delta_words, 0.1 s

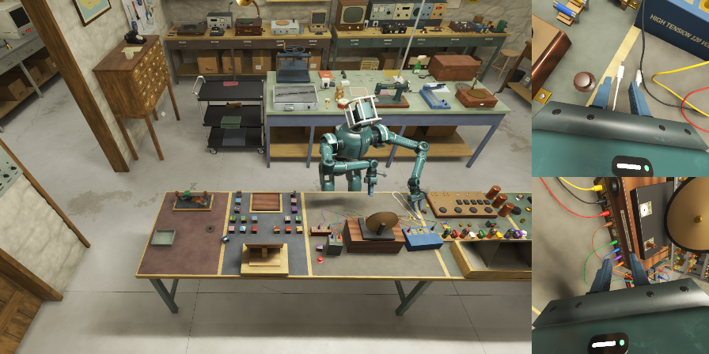R 689 1444 1273, -1 81 -59, -5 -59 -81, 31. L 1093 1651 1296, 18 76 -62, -96 0 -28, 31. Base. Camera 2500, -1 71 71, 100 2 0

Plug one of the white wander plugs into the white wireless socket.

R right 0 L right 7 down 20 near 21 tipaway 0
